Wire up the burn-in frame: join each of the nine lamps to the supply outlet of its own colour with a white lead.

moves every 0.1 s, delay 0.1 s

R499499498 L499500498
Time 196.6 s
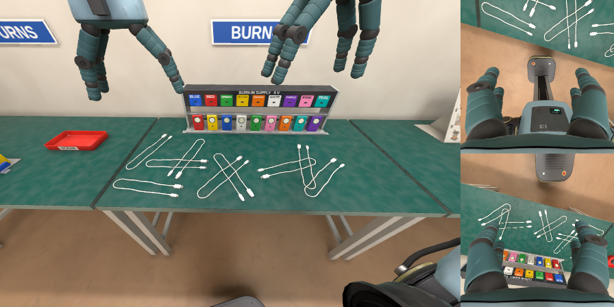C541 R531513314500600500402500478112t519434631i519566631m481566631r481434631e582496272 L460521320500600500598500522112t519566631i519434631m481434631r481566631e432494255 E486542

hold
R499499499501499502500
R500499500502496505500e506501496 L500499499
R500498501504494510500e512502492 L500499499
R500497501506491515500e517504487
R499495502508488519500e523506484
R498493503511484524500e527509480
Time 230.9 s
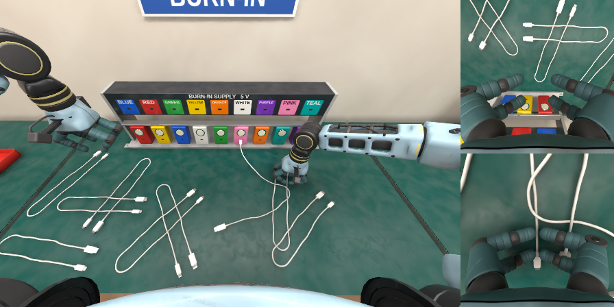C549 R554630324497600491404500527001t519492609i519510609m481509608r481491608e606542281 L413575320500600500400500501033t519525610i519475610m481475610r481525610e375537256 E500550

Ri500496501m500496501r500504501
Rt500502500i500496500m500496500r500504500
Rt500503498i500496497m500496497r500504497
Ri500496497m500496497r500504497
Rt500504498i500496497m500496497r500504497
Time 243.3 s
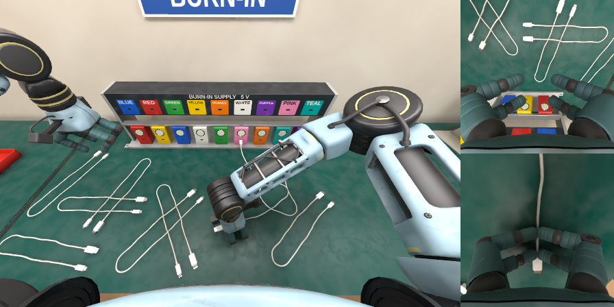C549 R502630285510599503532500405000t519494610i519507610m481507609r481493609e563541302 L413575320500600500400500501033t519525610i519475610m481475610r481525610e375537256 E500550

Rt500504497
R501497499
R501493499
R501486499i500494496m500496497r500504497
R501481499t500504497m500495496r500505496
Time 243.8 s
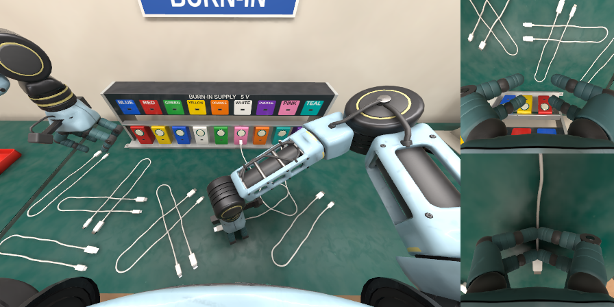C549 R502629285510599503532500405000t519495609i519506609m481506609r481494609e563540302 L413575320500600500400500501033t519525610i519475610m481475610r481525610e375537256 E500550

R501480499i500493495e503486497
R501481499t500505497i500492495m500494496r500506496e502487497
R501487499t500505496i500492494m500493495r500507495e502492498
Ri500491494
Rt500506496i500491493m500492494r500508494
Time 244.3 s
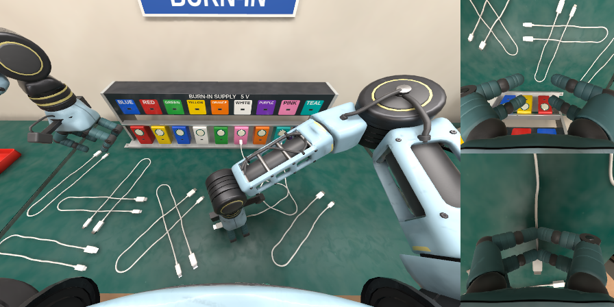C549 R502622285510599503531500405000t519495609i519506609m481506609r481494609e564536301 L413575320500600500400500501033t519525610i519475610m481475610r481525610e375537256 E500550

Ri500490492m500492493r500508493
Rt500506495m500491493r500509493
Rt500507495i500489492
R501498500i500489491m500490492r500510492
R502489501500502500500t500507494i500488490m500489491r500511491
R504479503500504500500t500508494
R510470510500511499500i500487489m500488490r500512490
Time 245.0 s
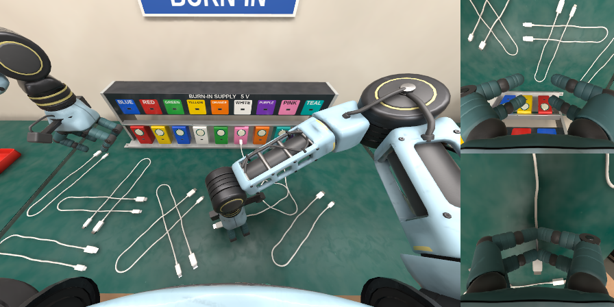C549 R502620286510599503531500405000t519495608i519506609m481506609r481494609e566535300 L413575320500600500400500501033t519525610i519475610m481475610r481525610e375537256 E500550

R518466518500519499500t500508494
R526465527500527499500t500509493i500486488m500487489r500513489
R532466534500534499500e539484486
R536467538500537498500t500509492i500486487m500486488r500514488
R537469539500539498500i500485486m500486487r500514487
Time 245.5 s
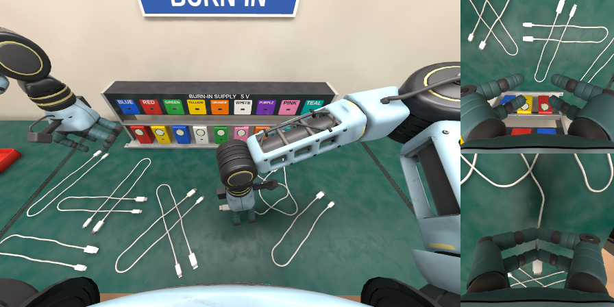C549 R509608293511599500506499400000t519496608i519505609m481506609r481495609e576530297 L413575320500600500400500501033t519525610i519475610m481475610r481525610e375537256 E500550

R538470539500540498500t500510492
R538470540500540498500t500510492i500484486m500485486r500515486
R538470540500541498500t500510491i500484485e526491483
R538470540500541498500i500483484m500484485r500516485
R538470540500540499500t500511491m500484484r500516484
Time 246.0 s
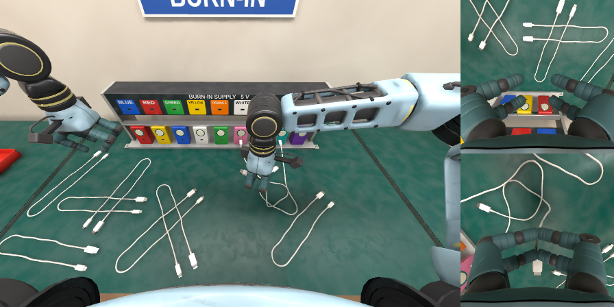C549 R525595310511599493449499414000t519496608i519505609m481506609r481495609e591526289 L413575320500600500400500501033t519525610i519475610m481475610r481525610e375537256 E500550

R538470540500540499500i500483484m500483484r500517484
R538470540500540499500t500511490i500482483m500483483r500517483
R539471540499540498500t500512490i500482482e507494492
R539471540499540498500m500482482r500518482
R538473542499540499500t500512489i500481481m500482481r500518481
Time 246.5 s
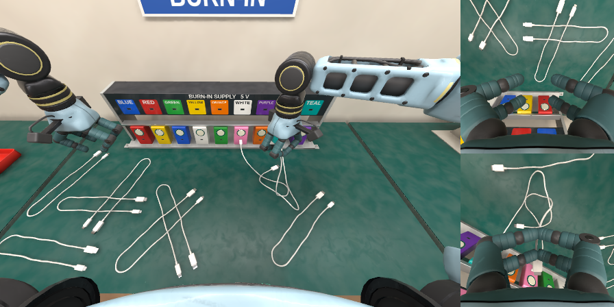C549 R538585324507599487414499448000t519496608i519505609m481506609r481495609e595525285 L413575320500600500400500501033t519525610i519475610m481475610r481525610e375537256 E500550

R536479546500538499500i500481480
R533487550500535499500t500513488m500481480r500519480
R526500549500526499500i500480479m500481479r500519479e480505516
R517511543500517499500m500480479r500520479
R509516533t500513487i500479477m500480478r500520478
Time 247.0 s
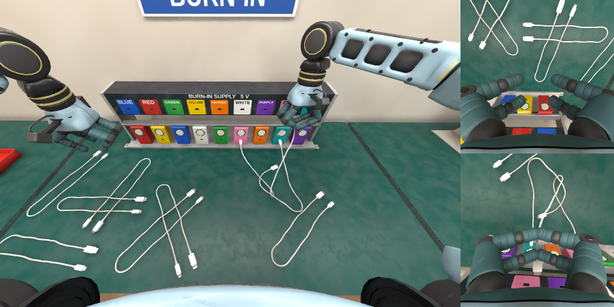C549 R552578344500599483400499498000t519496608i519505609m481506609r481495609e591525288 L413575320500600500400500501033t519525610i519475610m481475610r481525610e375537256 E500550

R503515523t500514487m500480477r500520477
R501511514
R500507508
hold
hold
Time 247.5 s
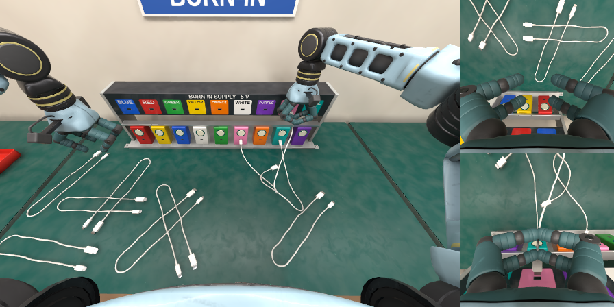C549 R553583352500599483400500502000t519496608i519505609m481506609r481495609e587528292 L413575320500600500400500501033t519525610i519475610m481475610r481525610e375537256 E500550

R500500500500500500500
R501500499
hold
hold
hold
R501500502
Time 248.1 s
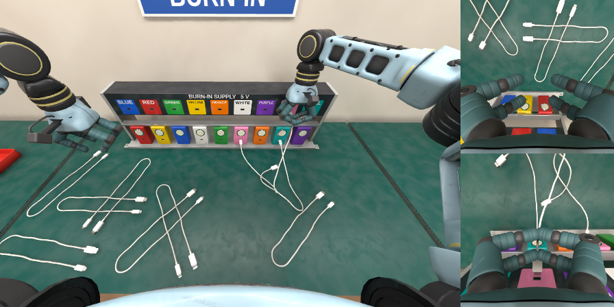C549 R553583352500599483400500502000t519496608i519505609m481506609r481495609e587528292 L413575320500600500400500501033t519525610i519475610m481475610r481525610e375537256 E500550

R502500506
R501501507
R501502507
R501502506
R501502505
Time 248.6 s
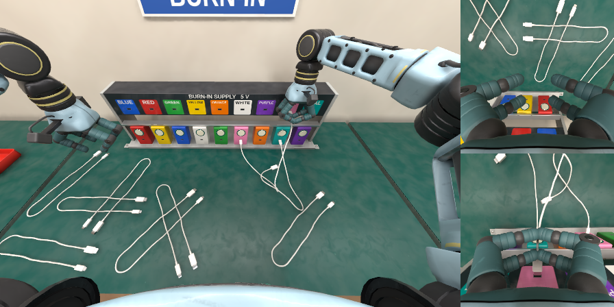C549 R554584355500599483400500502000t519496608i519505609m481506609r481495609e585529293 L413575320500600500400500501033t519525610i519475610m481475610r481525610e375537256 E500550

R501502504
R501501503
R500500503
R500500504
R500499506
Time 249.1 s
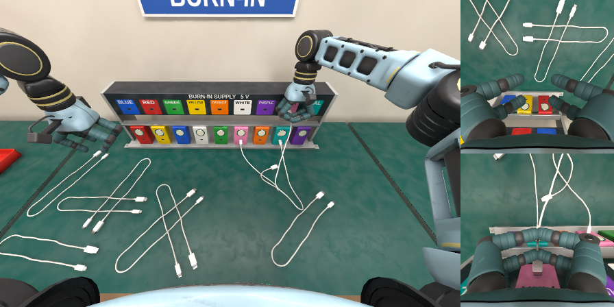C549 R554584357500599483400500502000t519496608i519505609m481505609r481495609e582530295 L413575320500600500400500501033t519525610i519475610m481475610r481525610e375537256 E500550

R501499507
R501499507
R501500507
hold
R501500505
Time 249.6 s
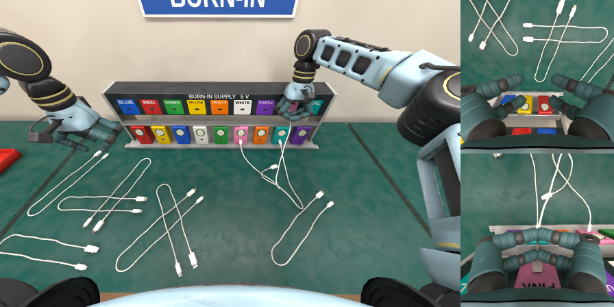C549 R554584359500599483400500502000t519496608i519505609m481505609r481495609e580531297 L413575321500600500400500501033t519525610i519475610m481475610r481525610e375537257 E500550

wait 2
Rm500479477
hold
Rm500480477
R501500502t500506492i500487485m500487485r500513485
R501500501t500491500i500504497m500504497r500496497
R501500500t500484502i500518501m500518501r500482501
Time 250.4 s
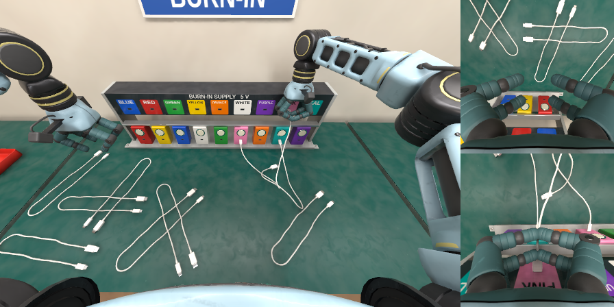C549 R554584359500599483400500502000t519495607i519505608m481506609r481495608e580531297 L413575321500600500400500501033t519525610i519475610m481475610r481525610e375537257 E500550

Rt500481503i500520503m500521502r500479502
R500499498i500516503m500521503r500478503
R500499496m500510501r500489501
R500497490501500500500m500503500r500497500
R501497483502500500500m500499500r500500501
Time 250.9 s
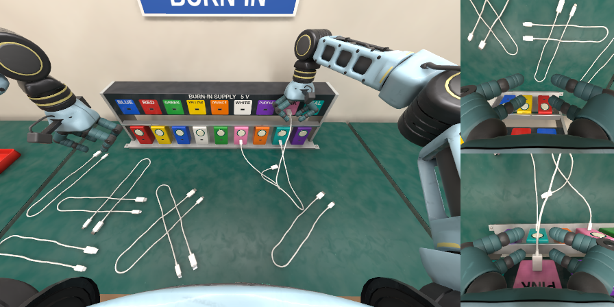C549 R554584358500599483400500502032t519475610i519524610m481525610r481475609e582531295 L413575320500600500400500501033t519525610i519475610m481475610r481525610e375537256 E500550

R502497472502501500500r500501500e528489483
R506498461502502500500r500501500e537487476
R513502450502506500500
R521507441502511500500
R531514440502516501500
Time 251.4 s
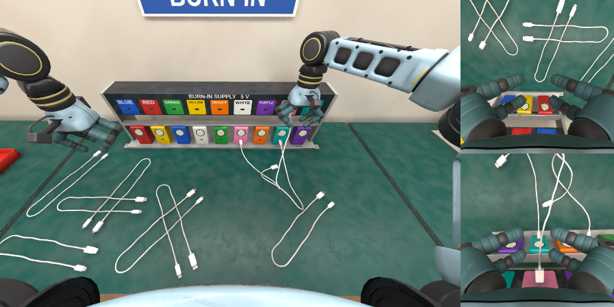C549 R555584348500599486400501504033t519475610i519525610m481525610r481475610e592527288 L413575320500600500400500501033t519525610i519475610m481475610r481525610e375537256 E500550

R538521443502520501500
R543526447502523500500m500501500e550517449
R545528451502525500500e545521447
R546530453502526499500e540526445
R547530454501526499500e536538444
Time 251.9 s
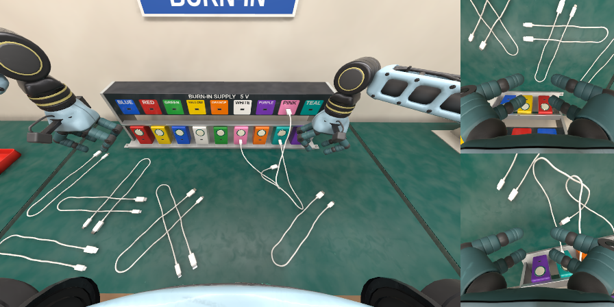C549 R570592325497600492406500533033t519475610i519525610m481525610r481475610e616533264 L413575320500600500400500501033t519525610i519475610m481475610r481525610e375537256 E500550

R547531454501526499500
R548531454501526499500
R548530455502526498500
R548530455501526498500
R545529457501525498500
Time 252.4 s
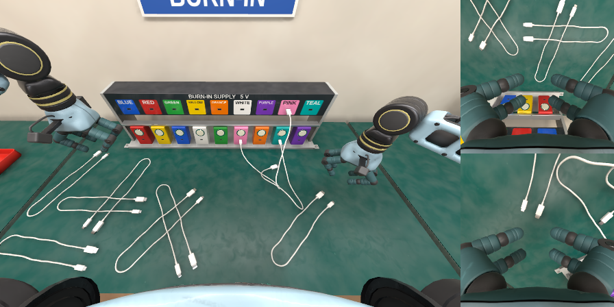C549 R588604308495600496422499563033t519475610i519525610m481525610r481475610e626550240 L413575320500600500400500501033t519525610i519475610m481475610r481525610e375537256 E500550

R541526461500523498500
R535522467499519499500
R527517474499515499500e494520465
R517511483e495514479
R509506490
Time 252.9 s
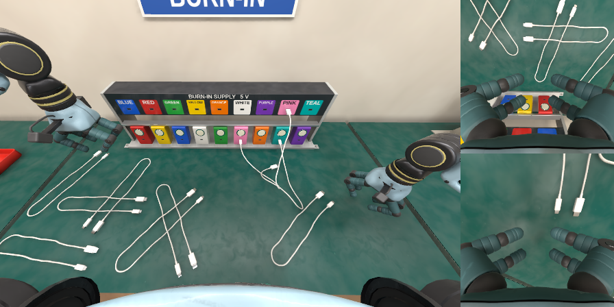C549 R602613295495600498442499581033t519475610i519525610m481525610r481475610e624561222 L413575321500600500400500501033t519525610i519475610m481475610r481525610e375537257 E500550

hold
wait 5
R499499499
hold
hold
hold
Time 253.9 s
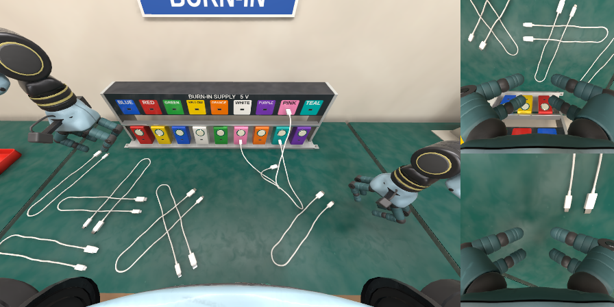C549 R603614294496600497444500583033t519475610i519525610m481525610r481475610e623562221 L413575321500600500400500501033t519525610i519475610m481475610r481525610e375537256 E500550

B500501500
B500509500
B500524500
B501540500
B501549500
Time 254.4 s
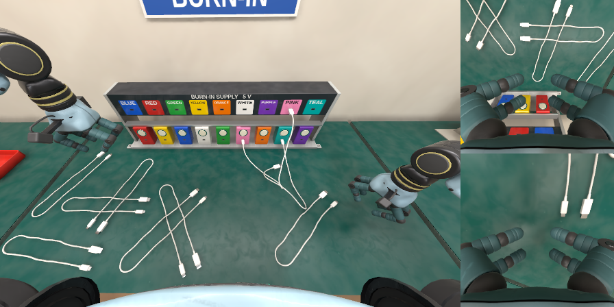C549 R602615294495600497444500583033t519475610i519525610m481525610r481475610e621561221 L412575321499600500400499501033t519525610i519475610m481475610r481525610e372537256 E500550

B501550500
B500542500
R504502499 B500527500
hold
hold
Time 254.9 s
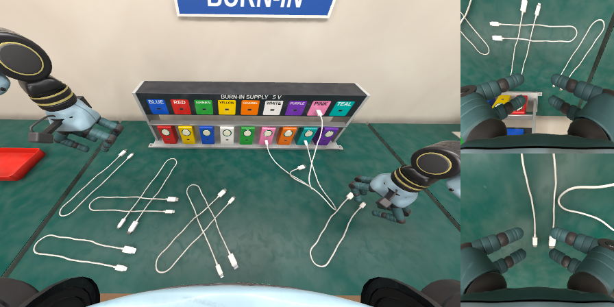C549 R604614294496600497444500583033t519475610i519525610m481525610r481475610e626562221 L414576321501600500400501501033t519525610i519475610m481475610r481525610e378537256 E500550

hold
hold
hold
hold
hold
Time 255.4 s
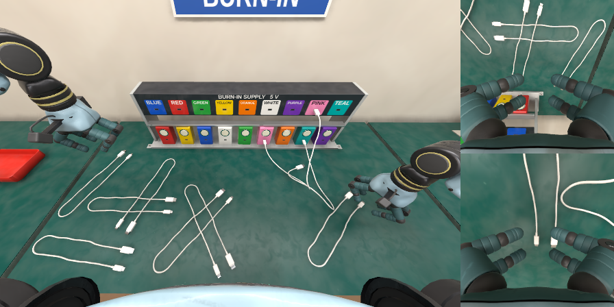C549 R603614294496600497444500583033t519475610i519525610m481525610r481475610e624561221 L413575321500600500400500501033t519525610i519475610m481475610r481525610e375537256 E500550

hold
hold
hold
hold
R500507498500500501500t500504499i500496499m500495499r500504499
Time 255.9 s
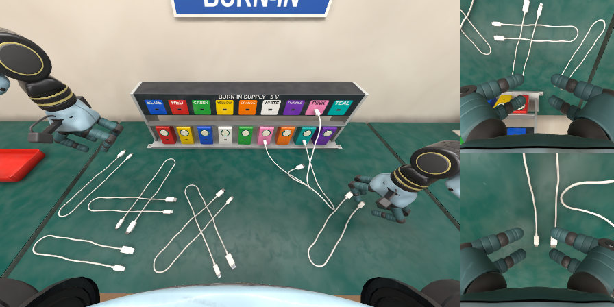C549 R603614294496600497444500583033t519475610i519525610m481525610r481475610e624561221 L413575321500600500400500501033t519525610i519475610m481475610r481525610e375537256 E500550

R500516498499501501500
R501526497498501502500t500505500i500495500m500495500r500505500e502492501
R501531498498501502500t500505500i500495500m500495500r500505500
R501529498498501503500t500505500i500495500m500495500r500505500
R500525498t500502499i500496498m500497498r500503498
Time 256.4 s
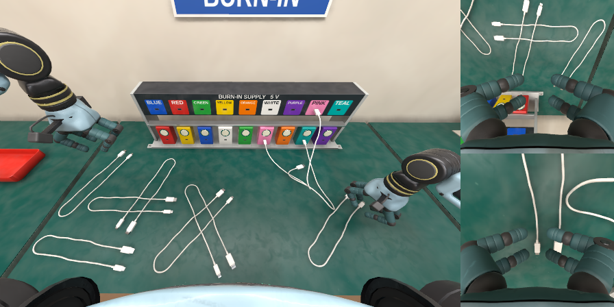C549 R603623293493600495445501583020t519482609i519518609m481518609r481482609e624559222 L413575321500600500400500501033t519525610i519475610m481475610r481525610e375537256 E500550

R500519498t500506496i500490494m500490494r500510494
R499515499500500501500t500502499i500496498m500497498r500504498e501495506
R500511499t500505498i500493497m500493497r500507497e501495505
R500508499t500498502i500504503m500503503r500496503e501495504
Rt500498502
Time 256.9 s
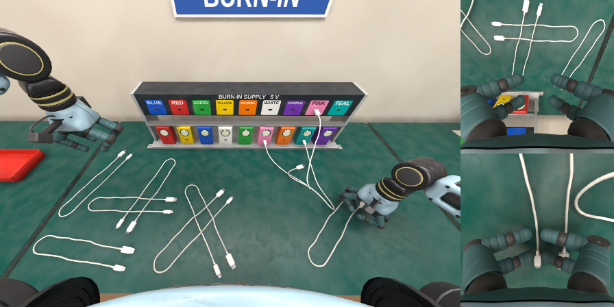C549 R603630293492599494445500584008t519487607i519511606m481512606r481489606e625558223 L413575321500600500400500501033t519525610i519475610m481475610r481525610e375537256 E500550

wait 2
Rr500499501
Rm500501501
hold
Rt500505500i500495500m500496501r500504501
hold
Rt500505500r500504500
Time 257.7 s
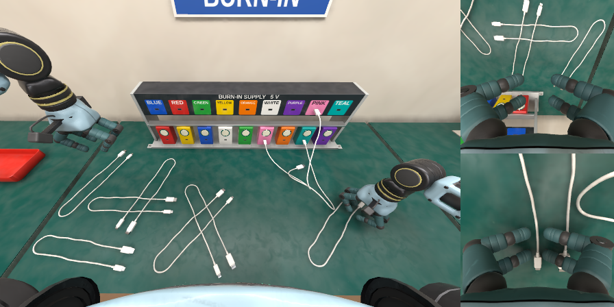C549 R603630293492599494445500584011t519487609i519514609m481514609r481486609e625557224 L413575321500600500400500501033t519525610i519475610m481475610r481525610e375537256 E500550

Rt500505500i500495500m500495500r500505500
Rt500505500i500495500m500495500r500505500
Rt500505500r500505500
Rt500504500i500495500m500495500r500505500
Rt500501499i500498499m500498499r500501499
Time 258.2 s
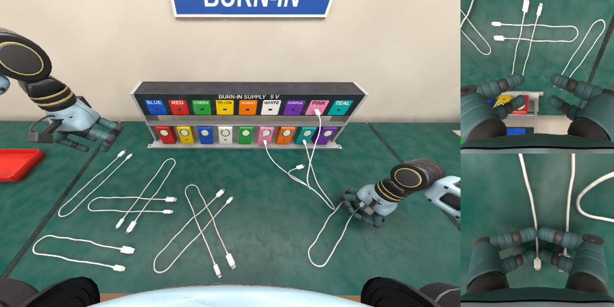C549 R603630293492599494445500584000t519494609i519508609m481508609r481492609e625557224 L413575321500600500400500501033t519525610i519475610m481475610r481525610e375537256 E500550

Rt500503498i500495497m500496498r500504498
hold
R500500500m500496498r500504498
hold
hold
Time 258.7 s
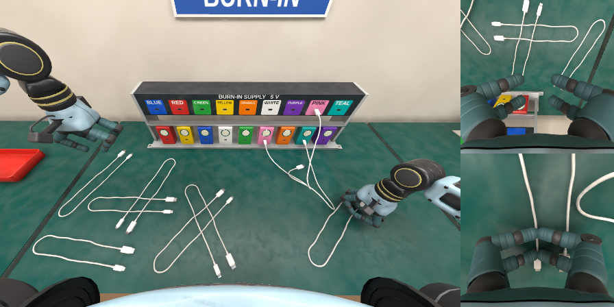C549 R603630293492599494445500584000t519495609i519507609m481506608r481494608e625557224 L413575321500600500400500501033t519525610i519475610m481475610r481525610e375537256 E500550

hold
R500499499
R500497499
R500493499
R500487499m500497498
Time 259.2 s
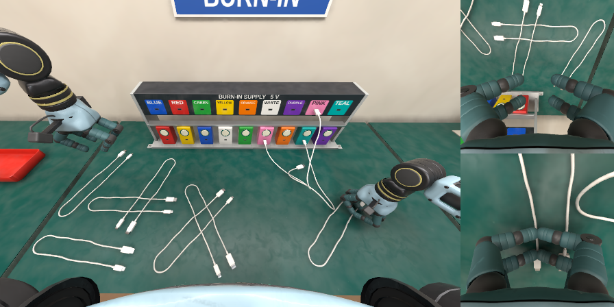C549 R603629293492599494445500584000t519495609i519507609m481506608r481494608e625557224 L413575321500600500400500501033t519525610i519475610m481475610r481525610e375537256 E500550

R500481499t500503498i500495497m500496497r500504497
R500479499
R500481499t500504497i500494496m500495496r500505496
R500487499i500493495m500494496r500506496
R500492499t500505497m500494495r500506495
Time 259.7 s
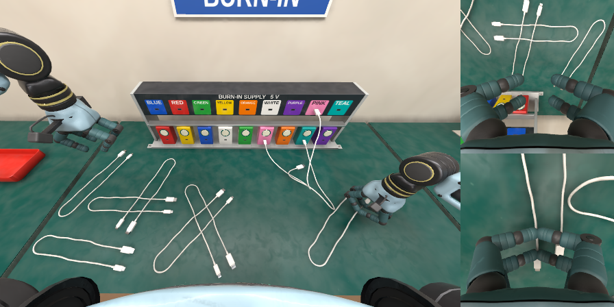C549 R603622293491599495445500584000t519495609i519506609m481506608r481494608e624557222 L413575321500600500400500501033t519525610i519475610m481475610r481525610e375537256 E500550

Ri500492495m500493495r500507495
Rt500505496i500492494m500493494r500508494
Rt500506496i500491494m500492494
Rt500506495i500491493m500491493r500509493
R499498500i500490492
R499490502500498500500t500507495m500490492r500510492
R499482506500496500500t500507495i500489492
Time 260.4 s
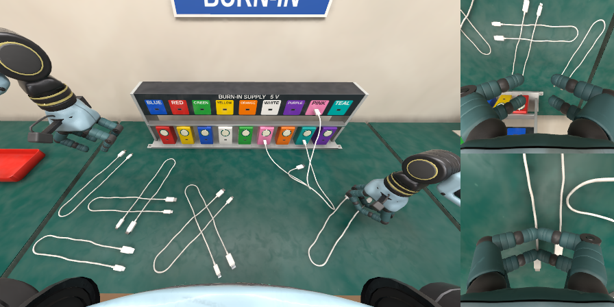C549 R603621293491599494445500584000t519495608i519506609m481506608r481494608e624557222 L413575321500600500400500501033t519525610i519475610m481475610r481525610e375537256 E500550

R498477517500489500500t500507494i500489491m500489491r500511491
R497477529500481500500i500488490
R496482542500473500500t500508494m500488490r500512490
R495486552500467500500i500487489
R495491557500464500500t500508493m500487489r500513489
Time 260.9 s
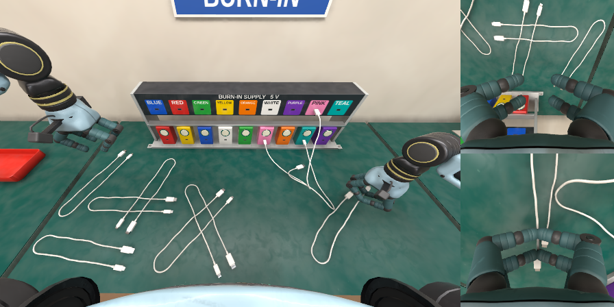C549 R603614303493599492429500570000t519496608i519506608m481506608r481494608e626552236 L413575321500600500400500501033t519525610i519475610m481475610r481525610e375537257 E500550

R494493559500462500500t500509493i500486488m500487488r500514488e489476565
R494495560500462500500m500486488e483477567
R494497561501463500500t500509492i500485487m500486487r500514487e478479564
R495502562501466499500m500485486r500515486
R496507562501470499500t500510492i500484486
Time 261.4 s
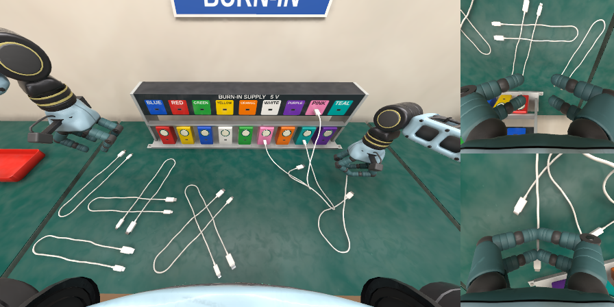C549 R601612326497599488404500527000t519496608i519505608m481505608r481494608e620544261 L413575320500600500400500501033t519525610i519475610m481475610r481525610e375537256 E500550

R497512557501477499500t500510491i500484485m500484485r500516485
R498516548501485500500
R499517535t500511491i500483484m500483484r500517484
R499515524t500511490m500483483
R500510514i500483483r500517483
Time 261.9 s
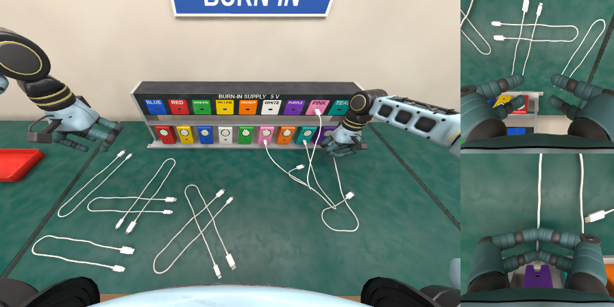C549 R600617345500599488400500502000t519496608i519505608m481505609r481494609e609545278 L413575320500600500400500501033t519525610i519475610m481475610r481525610e375537256 E500550

R500506508t500512490i500482483m500482482r500518482
Ri500482482
Rt500512489i500481481m500481481r500519481
Rm500481480r500519480
Rt500513488i500481480m500481479
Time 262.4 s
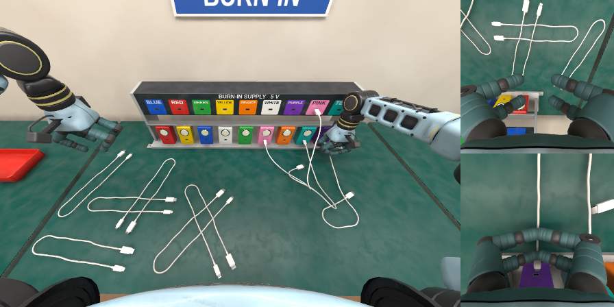C549 R600619349500599489400500502000t519496608i519505608m481505609r481494609e607546280 L413575320500600500400500501033t519525610i519475610m481475610r481525610e375537256 E500550

Rm500480479r500520479
Ri500480479m500480478r500520478
R501499499t500513487i500480478m500480477
R502499501t500514487m500479477r500521477
R502500503
R502500505
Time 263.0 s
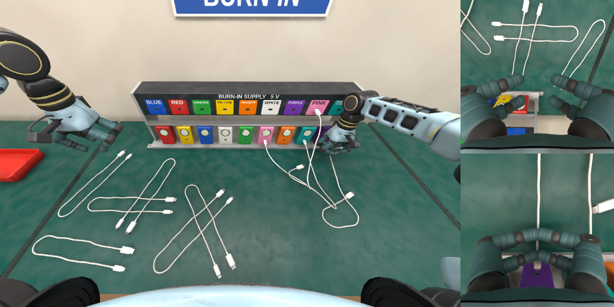C549 R601619349500599489400500502000t519496607i519505608m481505609r481494609e607546281 L413575320500600500400500501033t519525610i519475610m481475610r481525610e375537256 E500550

R501501505
R501502505
R500502504501500499500
R500502504
R500501503
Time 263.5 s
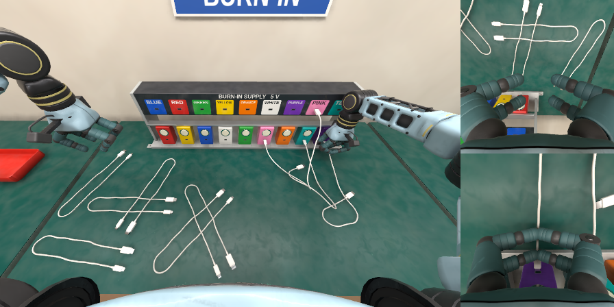C549 R601620351500599489400501502000t519496607i519505608m481505609r481494609e605547283 L413575320500600500400500501033t519525610i519475610m481475610r481525610e375537256 E500550

R500500503500500500500
R500500504
R500499505
R500499506
R500499506
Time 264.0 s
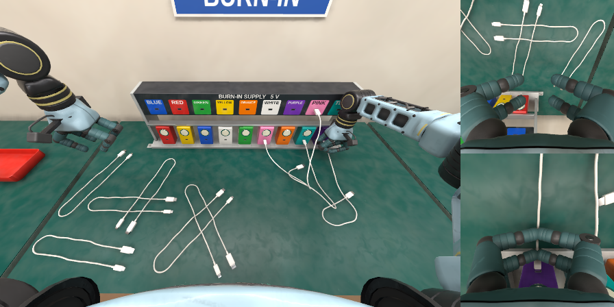C549 R601620352501599489400501502000t519496607i519505608m481505609r481495609e604547284 L413575320500600500400500501033t519525610i519475610m481475610r481525610e375537256 E500550

R500499506m500479476
R500499506
hold
hold
hold
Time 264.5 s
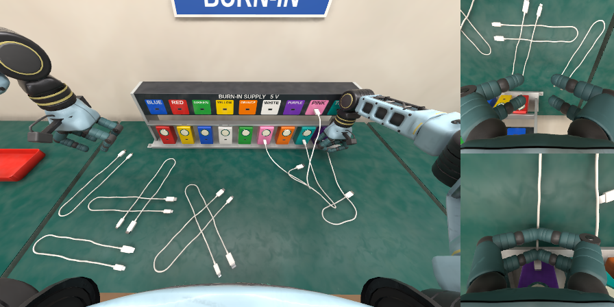C549 R601620354501599489400501502000t519496607i519505608m481505609r481495609e603548286 L413575321500600500400500501033t519525610i519475610m481475610r481525610e375537257 E500550

R500499503t500513488m500480477r500520477
R500499501t500506493i500487486m500487485r500513485
Rt500491500i500504497m500504496r500496496
R500499500t500484501i500518501m500518500r500482500
Rt500481503i500520503m500521502r500479502
R500499497i500516503m500521503r500481503
R500497490t500493501m500509501r500492501e506494493
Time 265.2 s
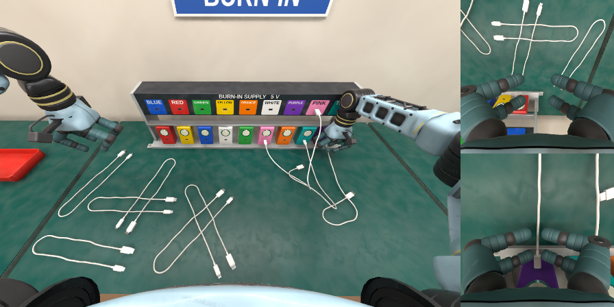C549 R601620354501599489400501502019t519482609i519517608m481517608r481483608e603547285 L413575320500600500400500501033t519525610i519475610m481475610r481525610e375537256 E500550

R500494482501500500500m500502500
R499490471501501500500
R497488460501502500500
R490486448501508501500
R481487440501514501500
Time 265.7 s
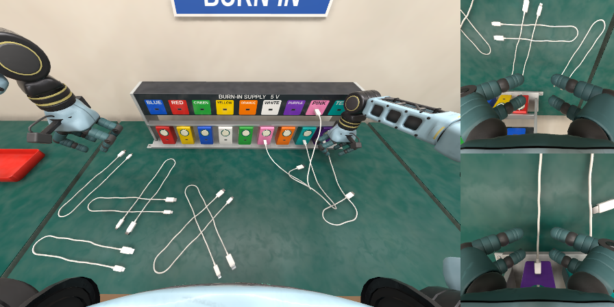C549 R601618346501600490400501503033t519475610i519525609m481525609r481475609e610545278 L413575320500600500400500501033t519525610i519475610m481475610r481525610e375537256 E500550

R469490441501524501500e527496455
R459493448501531500500e518499467
R451496458501538500500e510499480
R446498468500542500500
R444499481500544501500
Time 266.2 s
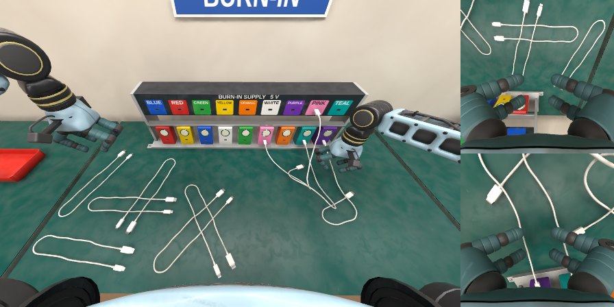C549 R587614326498600493408501538033t519475610i519525609m481525609r481475609e620544261 L413575320500600500400500501033t519525610i519475610m481475610r481525610e375537256 E500550

R443499493500545501500
R444500509501544501500
R447500522501542500500e474491541
R456504530501537500500e471490541
R467507531501530500500e472495537
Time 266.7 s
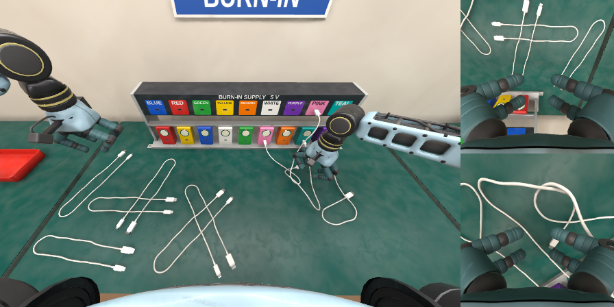C549 R568614325496600496439501579033t519475610i519525609m481525609r481475609e616542269 L413575320500600500400500501033t519525610i519475610m481475610r481525610e375537256 E500550

R482511525501520500500e480499525
R494512516501512500500
R501511508
R503507504
hold
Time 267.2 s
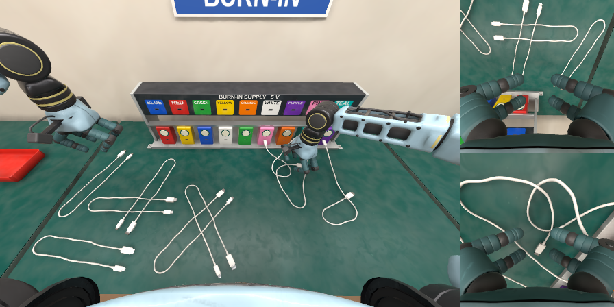C549 R560618335495600497464501593033t519475610i519525609m481525609r481475609e609541278 L413575320500600500400500501033t519525610i519475610m481475610r481525610e375537256 E500550

hold
hold
hold
R501502502500506502500t500511500i500489500m500488500r500512500
R501504505499513503500
